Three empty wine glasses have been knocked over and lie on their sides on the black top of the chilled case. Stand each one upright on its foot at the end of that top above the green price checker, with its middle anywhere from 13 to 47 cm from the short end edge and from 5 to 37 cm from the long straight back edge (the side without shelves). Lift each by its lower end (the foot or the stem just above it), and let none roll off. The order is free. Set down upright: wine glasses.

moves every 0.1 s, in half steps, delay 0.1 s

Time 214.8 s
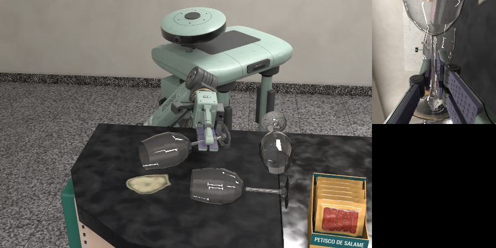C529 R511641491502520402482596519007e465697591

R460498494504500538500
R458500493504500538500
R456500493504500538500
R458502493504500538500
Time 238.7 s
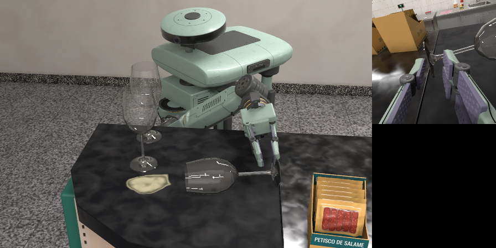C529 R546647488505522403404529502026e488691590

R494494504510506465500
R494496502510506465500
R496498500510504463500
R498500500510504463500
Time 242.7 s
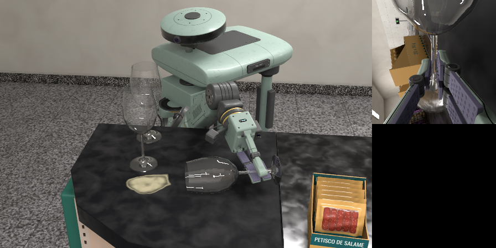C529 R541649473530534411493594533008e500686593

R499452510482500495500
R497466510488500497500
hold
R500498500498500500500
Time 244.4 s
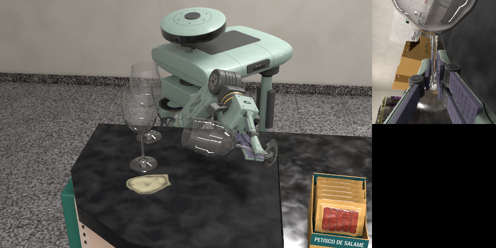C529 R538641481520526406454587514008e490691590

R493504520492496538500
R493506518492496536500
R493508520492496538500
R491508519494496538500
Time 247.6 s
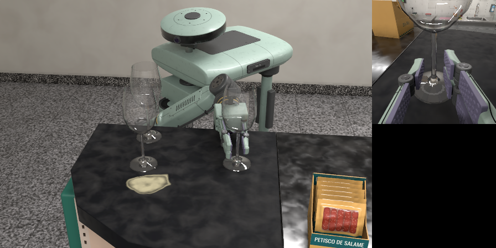C529 R530649503505517402400500495029e463695592

R497474588
R497468590
R495466584e491476517
R498468572e497478514
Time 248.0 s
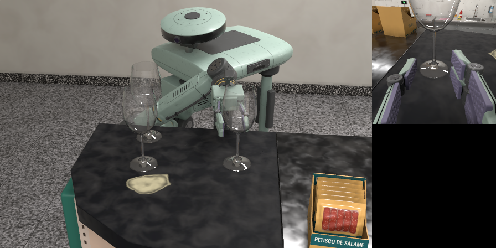C529 R529642524505517402400500495060e458690596

R499476550
R499486524
hold
hold
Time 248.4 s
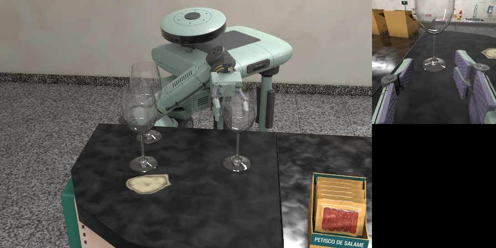C529 R529640528505518402400500495060e458688598

hold
hold
hold
hold
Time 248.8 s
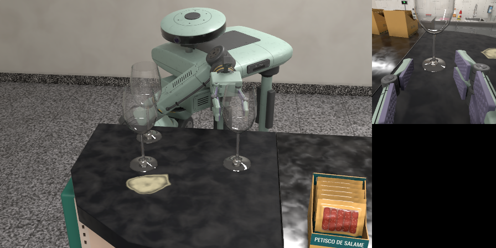C529 R529640528505518402400500495060e458688598

hold
hold
hold
hold
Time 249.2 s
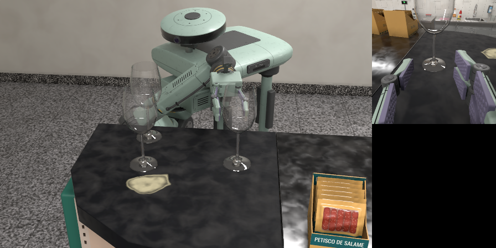C529 R529640528505518402400500495060e458688598

hold
hold
hold
hold
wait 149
done
